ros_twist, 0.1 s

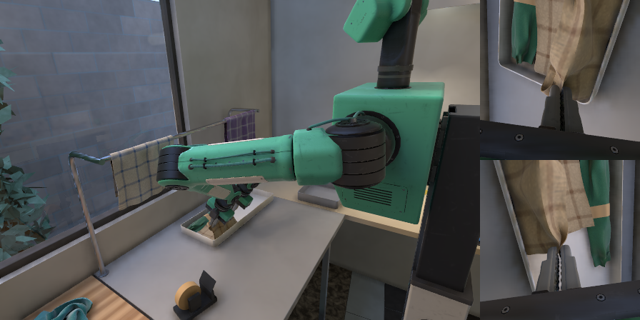R 647 -57 97, 50 3 -87, 87 1 50, 4. L 645 74 99, 51 -3 -86, -86 -1 -51, 2. Base. Camera -40 773 730, 56 -75 -34, -81 -58 -5

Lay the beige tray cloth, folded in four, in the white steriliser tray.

right_twist: {linear: {x: 0.066, y: 0.001, z: -0.045}, angular: {x: -0.04, y: 0.19, z: -0.01}}
right_gripper: {position: 0.003}
left_twist: {linear: {x: 0.062, y: -0.001, z: -0.049}, angular: {x: 0.04, y: 0.20, z: 0.00}}
left_gripper: {position: 0.001}
cmd_vel: {linear: {x: 0.000, y: 0.000}, angular: {z: 0.00}}
